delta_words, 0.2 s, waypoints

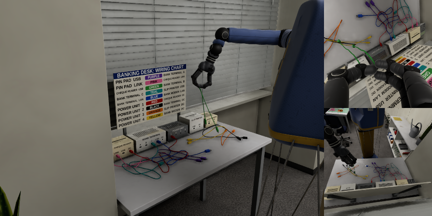R 228 358 1637, -41 91 -2, -90 -41 -17, 0, tips 0 -14 158, 15 2 159, -15 1 159. Camera 721, -1 29 96, 100 2 0

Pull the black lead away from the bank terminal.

R right 0t500503499i500498498m500497498
